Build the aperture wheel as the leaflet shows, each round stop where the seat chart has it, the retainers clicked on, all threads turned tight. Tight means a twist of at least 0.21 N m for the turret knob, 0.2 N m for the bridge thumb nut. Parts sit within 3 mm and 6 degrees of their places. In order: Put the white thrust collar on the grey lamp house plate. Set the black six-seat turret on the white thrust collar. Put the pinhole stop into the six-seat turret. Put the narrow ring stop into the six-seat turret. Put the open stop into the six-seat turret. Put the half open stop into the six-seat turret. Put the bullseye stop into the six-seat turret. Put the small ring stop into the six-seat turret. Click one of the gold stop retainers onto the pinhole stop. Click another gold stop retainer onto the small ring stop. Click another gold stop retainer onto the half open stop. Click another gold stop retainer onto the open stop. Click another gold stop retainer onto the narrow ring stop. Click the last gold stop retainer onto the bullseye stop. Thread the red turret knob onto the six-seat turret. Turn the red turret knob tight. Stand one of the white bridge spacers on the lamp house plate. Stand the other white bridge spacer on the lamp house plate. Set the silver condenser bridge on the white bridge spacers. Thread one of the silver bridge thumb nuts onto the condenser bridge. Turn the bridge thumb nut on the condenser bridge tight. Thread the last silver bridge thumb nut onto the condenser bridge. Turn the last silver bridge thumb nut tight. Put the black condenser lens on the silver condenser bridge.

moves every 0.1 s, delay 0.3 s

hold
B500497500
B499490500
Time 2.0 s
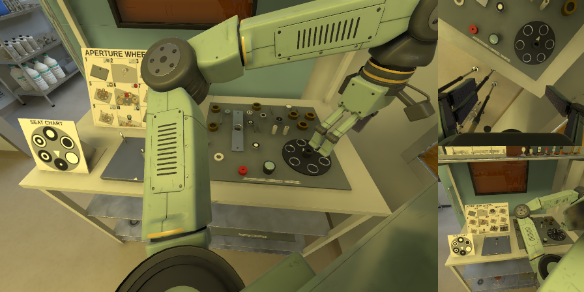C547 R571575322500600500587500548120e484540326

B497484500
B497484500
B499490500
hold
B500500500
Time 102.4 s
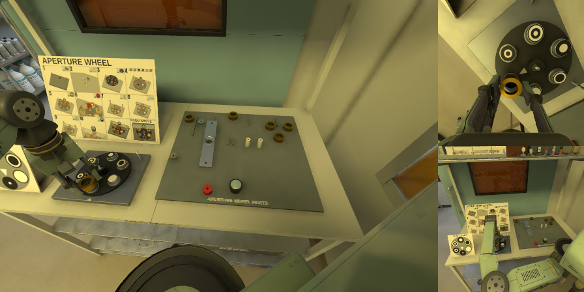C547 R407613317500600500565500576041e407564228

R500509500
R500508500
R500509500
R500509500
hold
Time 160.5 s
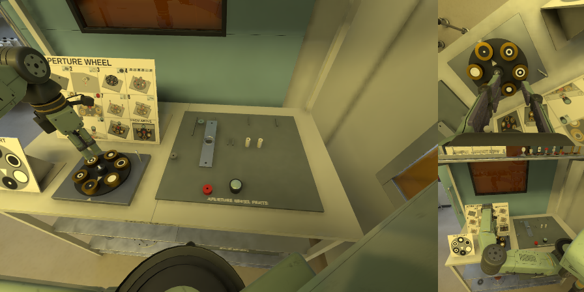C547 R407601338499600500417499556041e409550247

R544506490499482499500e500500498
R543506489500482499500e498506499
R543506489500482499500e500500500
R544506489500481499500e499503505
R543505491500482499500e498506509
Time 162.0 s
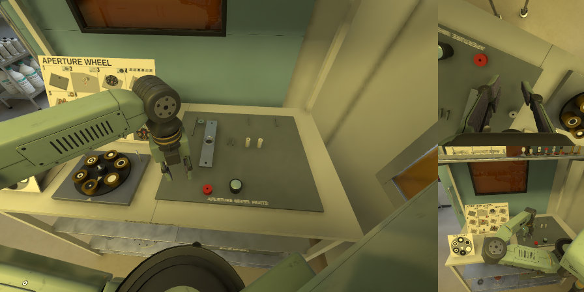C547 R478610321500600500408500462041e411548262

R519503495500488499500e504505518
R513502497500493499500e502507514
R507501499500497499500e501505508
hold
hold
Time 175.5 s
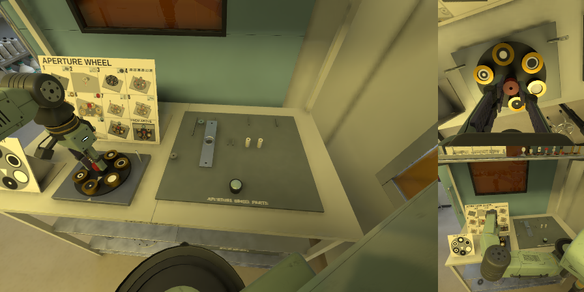C547 R409611332499600500594501465027e411545241

R501500500500504499500
R501500500500523499500
R501500500500544500500e494516499
R501500499500554500500
R501500499500556499500
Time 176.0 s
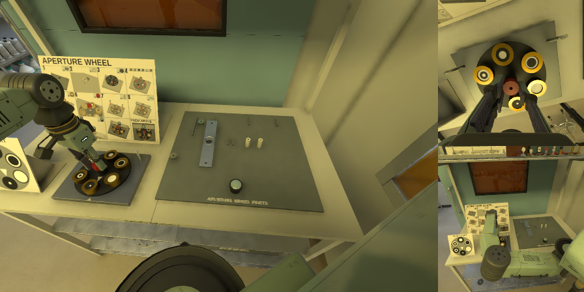C547 R409611332500600500588500452027e411546241

R501500500499557500500
R501500500500557500500
R501500500500556499500
R501500499499556500500
R501500499500557500500e496516502
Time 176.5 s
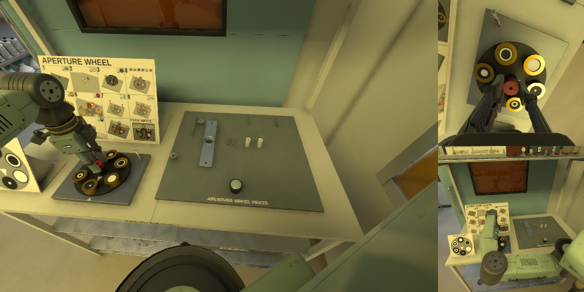C547 R409611332499600500505500400027e408554241

R501500499499557499500
R501500500499557500500
R501500500499557500500
R501500500499558500500
R501500499499557500500
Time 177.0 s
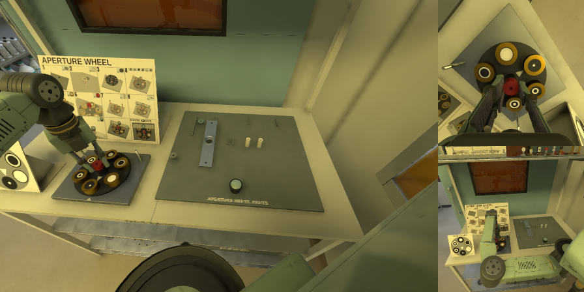C547 R409611332500600501417500444027e406561242

R501500499499556500500
R501500500499555500500e501495500
R501500500500557500500
R501500499500556500500
R501500499500556501500
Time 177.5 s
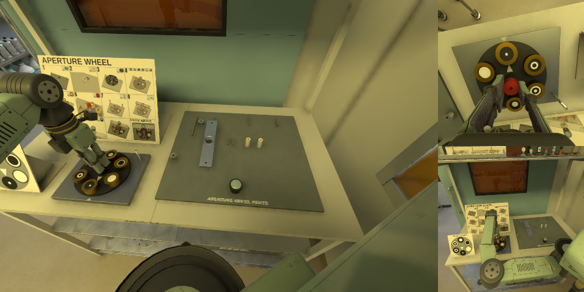C547 R409611332500600500411500545027e406564242

R501500500500557501500e501494500
R501500500500557500500
R501500500500557500500
R501500499500557500500
R501500499500556500500e501495499
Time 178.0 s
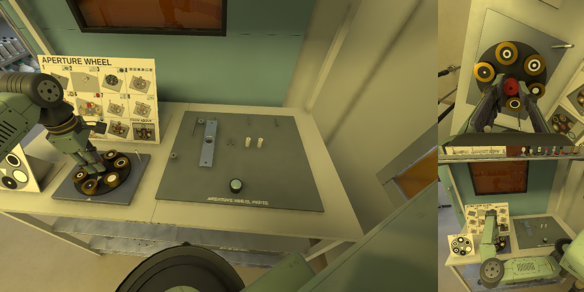C547 R409611332500600500494500600027e406564243

R501500500500557500500e502489498
R501500500500557500500
R501500500500556500500
R501500499500553500500
R501500499500532500500
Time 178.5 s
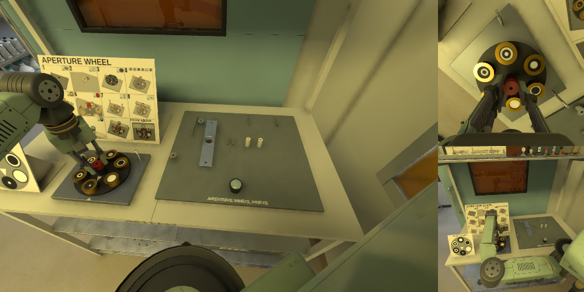C547 R409611332500600500583500555027e406564243

R501500499500512500500
hold
hold
R501500500500500500510
hold
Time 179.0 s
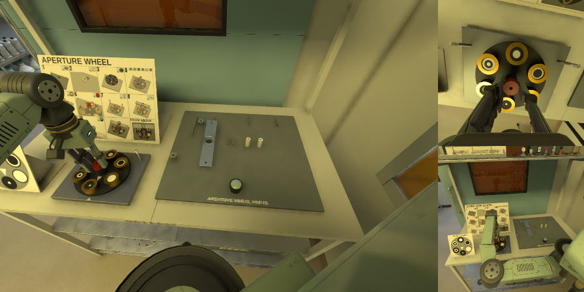C547 R409611332500600500600500508027e405566243

hold
hold
hold
hold
R500500500500488500500
R500500500500466500500
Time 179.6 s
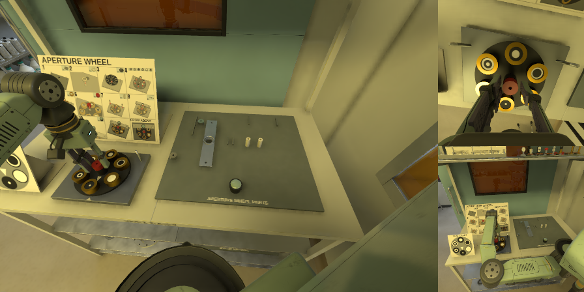C547 R409611332500600500600500508037e405566243

R500500500500450500500
R499499500500444500500
R499499499500445500500
R500500500501445500500
R501500500500443500500
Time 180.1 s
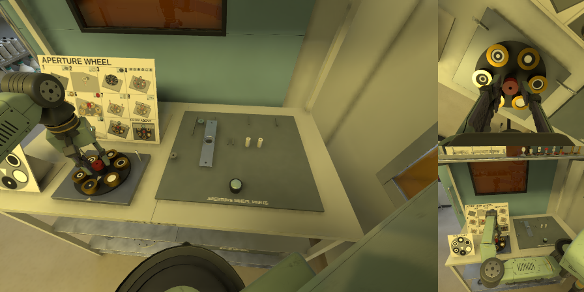C547 R409611332500600500574500567037e406563243

R500500500500444500500
R500500500500444500500
R500500500500444500500
R500499500500444500500
R500500500500444500500
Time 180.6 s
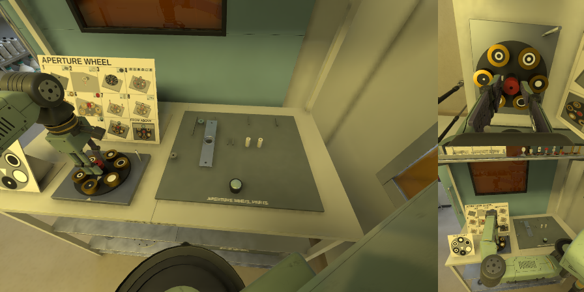C547 R409611332500600500480500598037e407557242

R500500500500444500500
R500500500500444500500
R500499500500445500500e501496499
R500499500500444500500e500499499
R499500500500445500500e500500499
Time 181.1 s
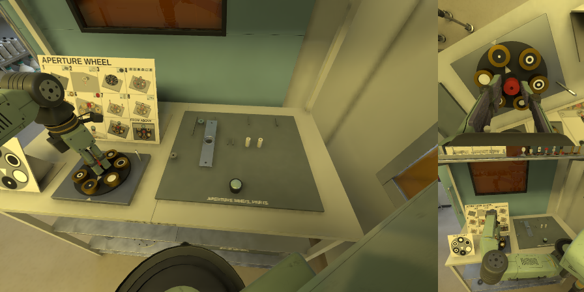C547 R409611332500600500405500532037e409550242

R500500500500444501500e499503499
R500500500500444501500
R500500500500445500500e500500499
R500500500500444500500e499503499
R500500500500445500500
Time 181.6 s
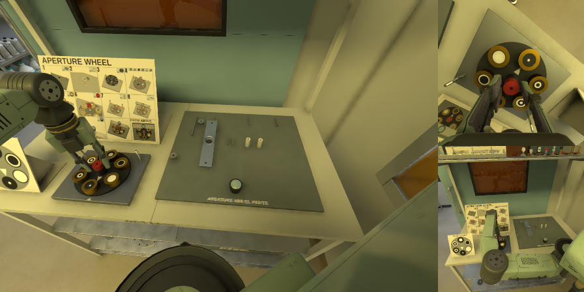C547 R409611332500600500425500434037e409550241

R500500500500445500500e500500500
R500499500500444500500e499502499
R500500500500445500500e500500500
R500500500500443500500e499502500
R500500500500444500500
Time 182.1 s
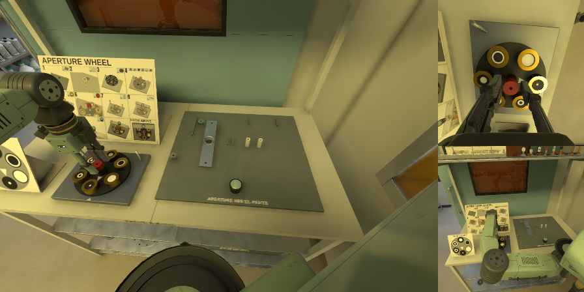C547 R409611332500600500518500402037e409550241

R500500500500444500500
R500500500500456500500
R500500500500478500500
hold
hold
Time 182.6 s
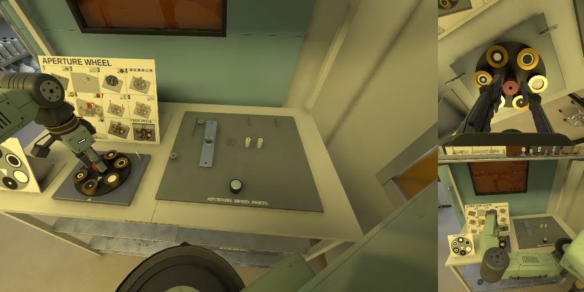C547 R409611332500600500592500461037e411546241

R500500500500500500480
hold
R500500500
hold
hold
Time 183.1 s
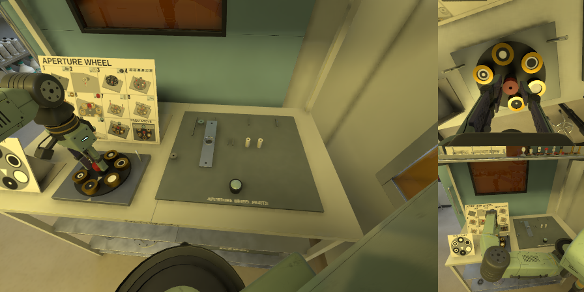C547 R409611332500600500594500466029e411546241

hold
hold
hold
R500500500500513500500e498507499
R500500500500535500500
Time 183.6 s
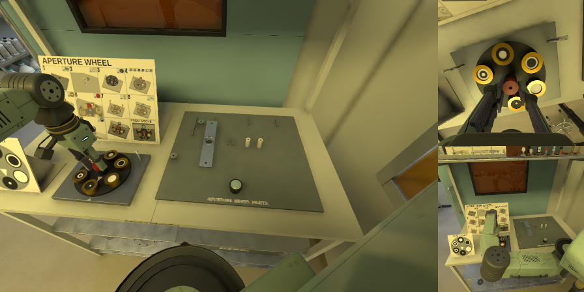C547 R409611332500600500594500466027e411546241

R500500500500551500500
R500500500500555500500
R500500500500556500500
R501500500500556500500
R501500500500555500500
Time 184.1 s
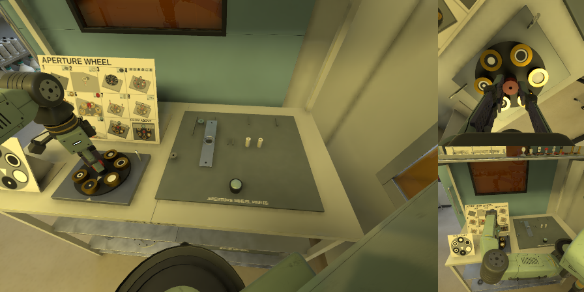C547 R409611332500600500554500416027e409551241

R501500500500557499500e495517501
R501500500500556499500
R501500500500557500500
R501500500500556500500
R502500500500557500500
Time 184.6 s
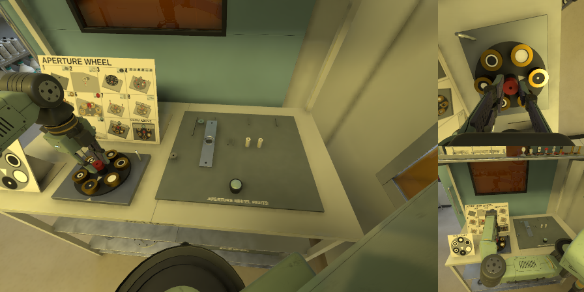C547 R409611332500600500454500411027e407559242

R502500500500555500500
R502500500499556500500
R502500499499557500500
R502500499500555500500e501496500
R501500499500556500500
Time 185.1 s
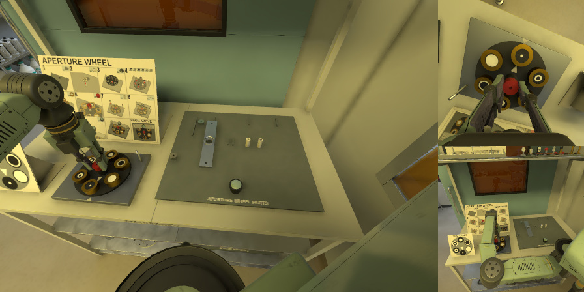C547 R408611332500600500400500496027e406565242

R501500499499556500500
R501500499499555500500
R501500499500556500500e501493499
R501500499500557500500
R501500499500557500500
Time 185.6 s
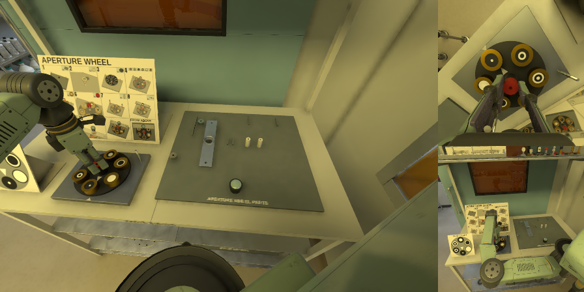C547 R409611332500600500445500584027e405566243

R501500499500555500500
R501500499500555500500e501495499
R500500499500555500500e502490498
R500500499500556500500
R500500499500555500500
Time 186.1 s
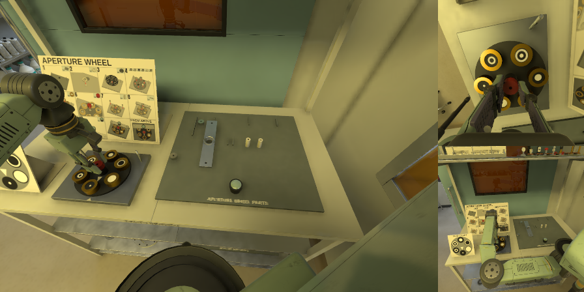C547 R409611332500600500545500589027e405565243

R500500499500555500500
R500500499500543500500
R500500500500522500500
hold
hold
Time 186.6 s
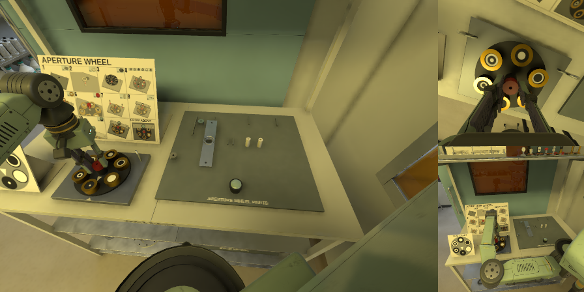C547 R409611332500600500599500513027e405567243

R500500500500500500510
hold
hold
hold
R500500500500496500500
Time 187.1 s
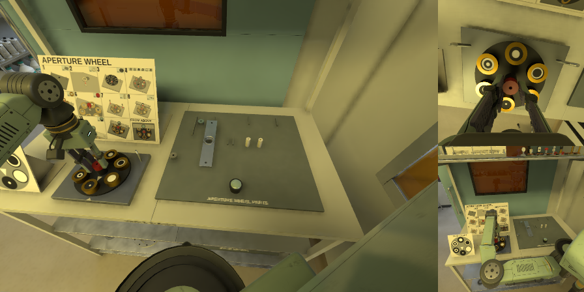C547 R409611332500600500600500508033e405567243

R500500500500478500500
R500500500500459500500
R500500500500450500500
R500500500500449500500
R500500500500448500500
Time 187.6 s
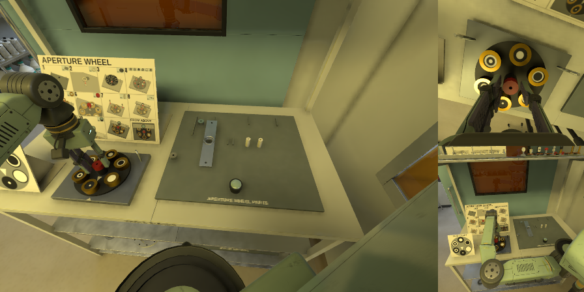C547 R409611332500600500592500539037e405566243

R500500500500448500500
R500500500500447500500
R500499500500447500500
R500500500500448500500
R500500500500449500500
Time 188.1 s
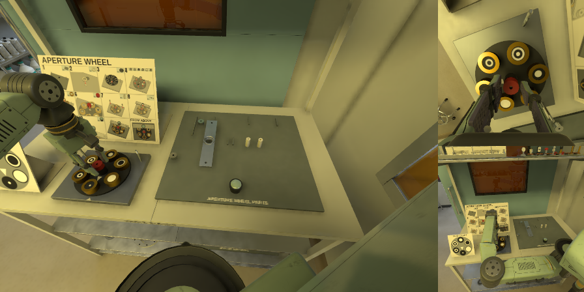C547 R409611332500600500520500598037e406561242

R500500500500447500500
R500500499500447500500
R499500500500447500500
R500499500500449500500
R500500500500449500500
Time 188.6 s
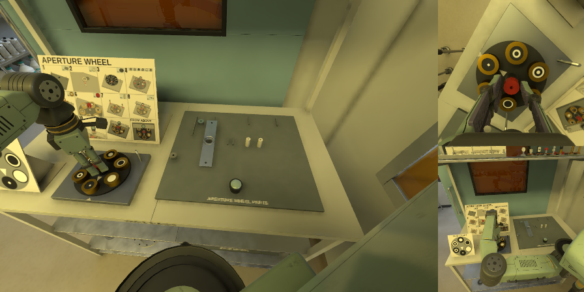C547 R409611332500600500429500571037e408554241

R500500500500448500500e500499499
R500500500500449500500
R500500500500448500500e502495499
R500500500500448500500e499503499
R500500500500448500500e499503500
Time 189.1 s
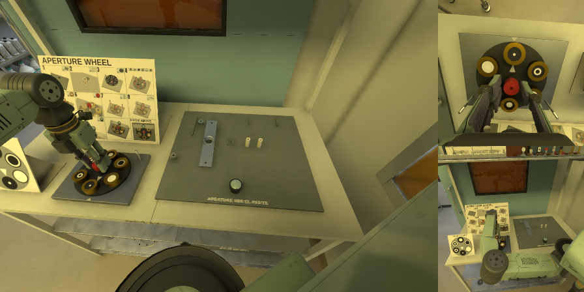C547 R409611332500600500402500482037e409550241

R500500500500448500500
R500500500500447500500e500500500
R500500500500447500500e498505500
R500500500500448500500e500500500
R500500500500447500500e499503501
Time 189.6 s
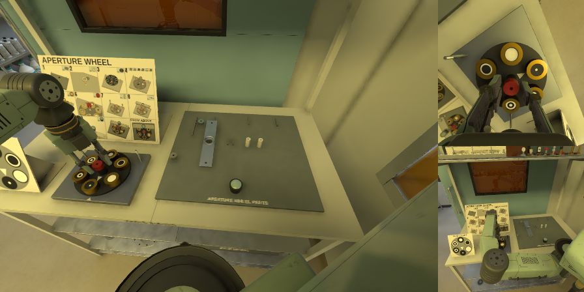C547 R409611332500600500460500409037e409550241

R500500500500448500500
R500500500500448500500e501496501
R500499500499449500500e499503501
R500500500500448500500
R500501500500451500500
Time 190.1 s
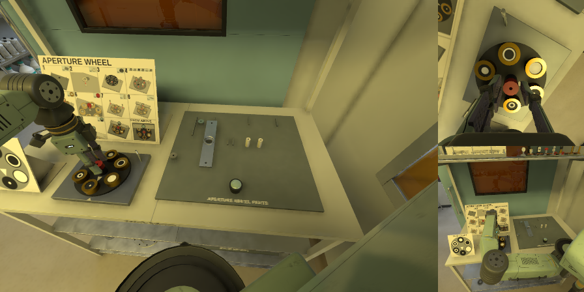C547 R409611332500600500553500415037e409550241

R500500499500470500500
R500499500500489500500
R500500500
R500500500500500500480
Re498504500
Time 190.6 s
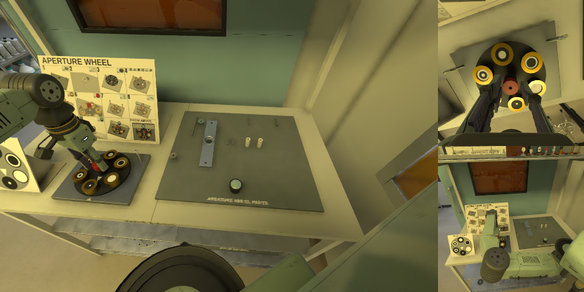C547 R409611332500600500594500466037e410547241

R500500500
hold
hold
hold
hold
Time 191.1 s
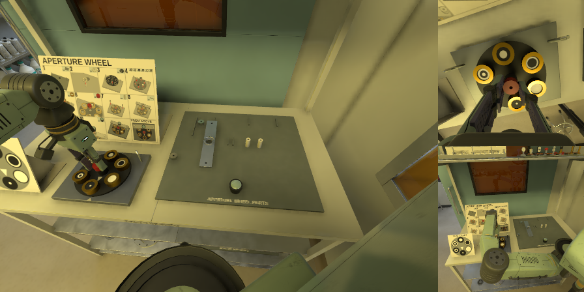C547 R409611332500600500594500466028e410548241

hold
R501500500500504500500
R501500500500524500500
R501500500500545500500
R501500500500554500500
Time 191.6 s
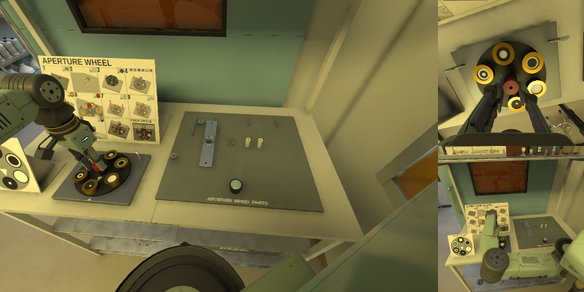C547 R409611332500600500593500464027e410549241

R501500500500557500500
R501500500500558500500
R501500500500556500500e496516502
R501500500500556500500
R501500500499556500500
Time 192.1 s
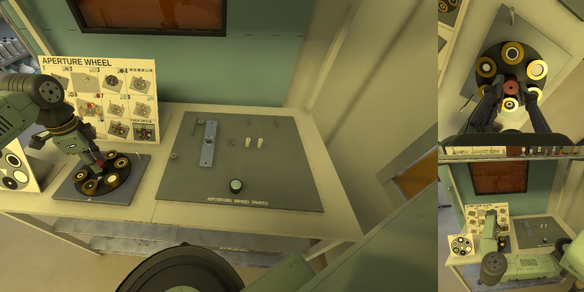C547 R409611332500600500526500403027e408555241

R501501499499558500500
R501501499499557500500
R501501499499557500500
R501501499499558500500
R501501499499557500500
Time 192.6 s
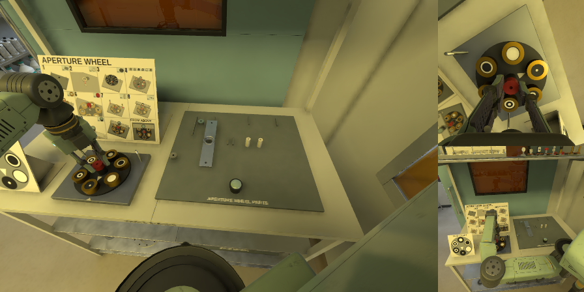C547 R408611332500600501430500428027e406561242

R501501499499557500500e499503501
R501501499500557500500e501495499
R501501499500556500500
R501501499500556501500
R501501499500556501500
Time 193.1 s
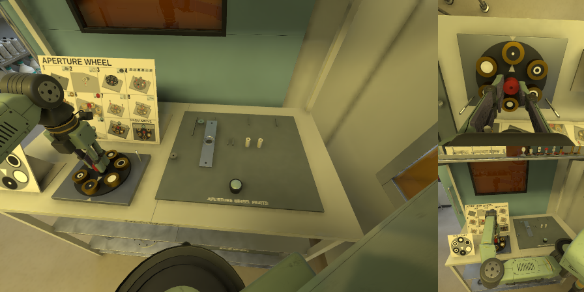C547 R409611332500600500403500525027e406564242

R500501499500557500500e501494499
R500501499500557500500
R500501499500556500500
R500501499500556500500
R500501500500557500500e501495499
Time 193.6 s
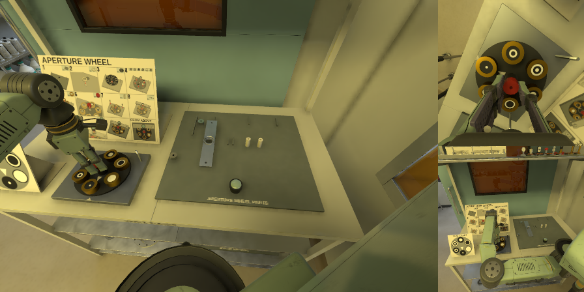C547 R409611332500600500474500596027e405564242

R500501500500556500500
R500501500500555500500
R500501500500556500500
R500501500500556500500
R500501500500552500500
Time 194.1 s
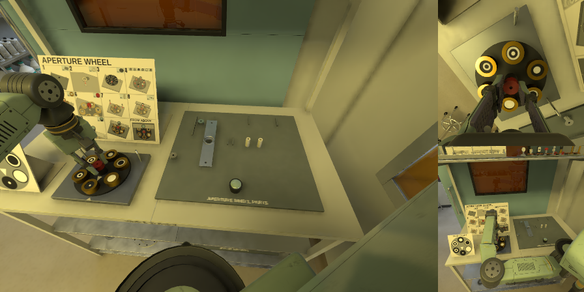C547 R409611332500600500570500571027e405565243

R501501500500534500500
hold
hold
hold
R501501500500500500510
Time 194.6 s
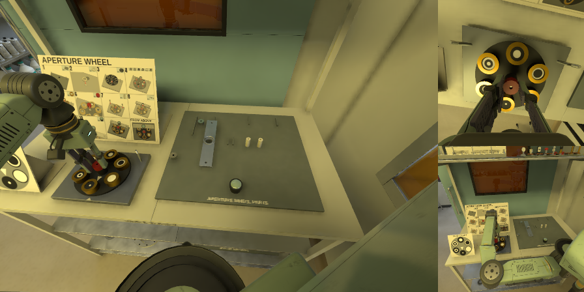C547 R409611332500600500600500508027e405568243

hold
hold
hold
R499499500500487500500
R499500500500465500500
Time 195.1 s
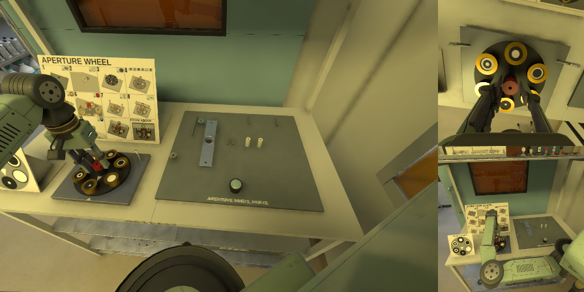C547 R409611332500600500600500508037e405568243

R500500500500450500500
R500500500500445500500
R500500500500446500500
R500500500500445500500
R500500500500444500500
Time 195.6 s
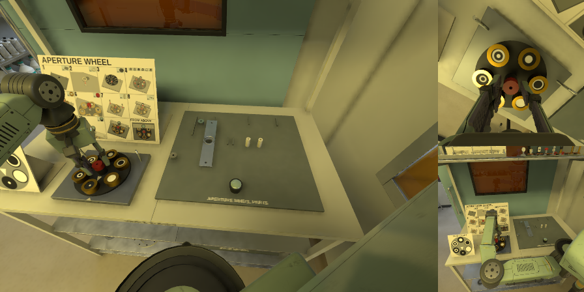C547 R409611332500600500575500566037e405565243

R500500500500444500500
R500499500500445500500
R500500500501446500500
R500500500500445500500
R500500500500445500500
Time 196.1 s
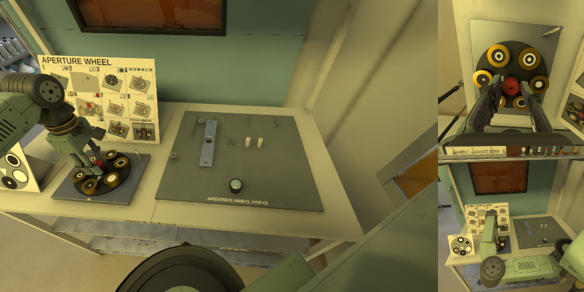C547 R409611332500600500481500598037e406560242

R500500500500445500500
R500500500500444500500
R500499500500445500500
R500500500500445500500
R500500500500445500500e501496499
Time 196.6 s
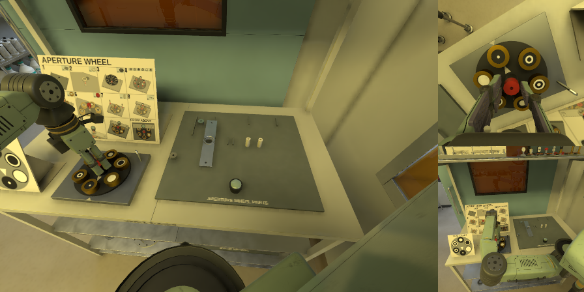C547 R409611332500600500406500533037e408553241

R500500500500444500500
R500500500500445500500e498505499
R500500499500445500500e498505499
R500500500500446500500
R500500500500445500500e500501501
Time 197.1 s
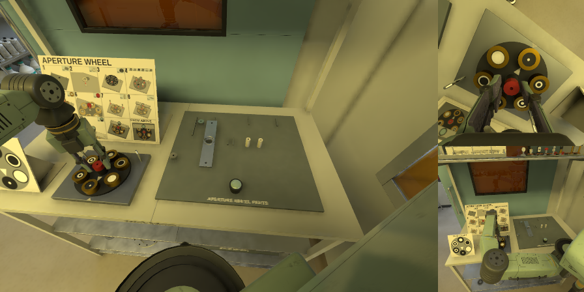C547 R409611332500600500423500436037e409550241

R500500500500457500500
R500501500500479500500e499504500
hold
R500500500500500500500
R500500500500500500480
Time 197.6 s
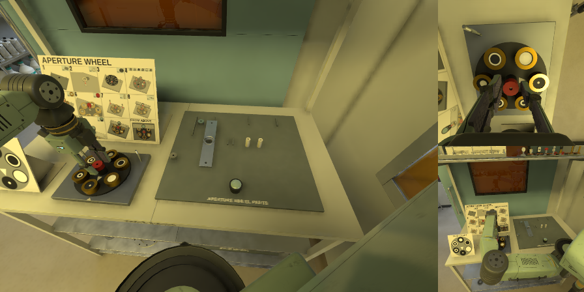C547 R409611332500600500492500400037e409551241

R500500500
hold
hold
hold
hold
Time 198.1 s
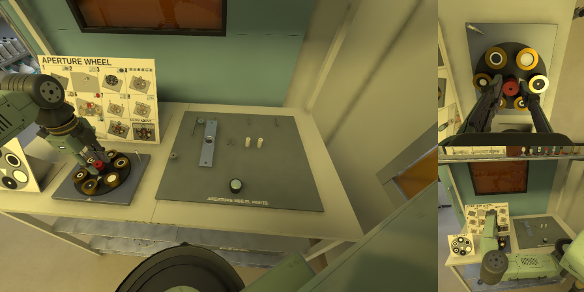C547 R409611332500600500493500400028e409551241

hold
hold
R500500500500511500500
R500500500500531500500
R500500500500545500500
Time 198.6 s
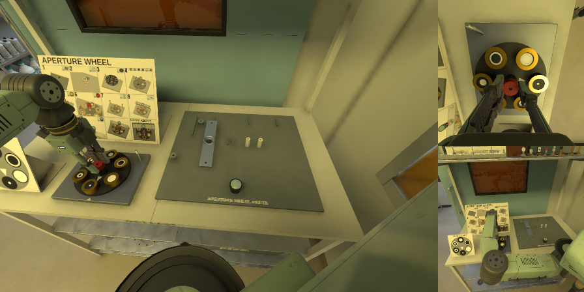C547 R409611332500600500492500400027e409551241

R500500500500550500500
R500500501500551500500
R500500501500550500500
R500500501500550500500
R501500501500551500500
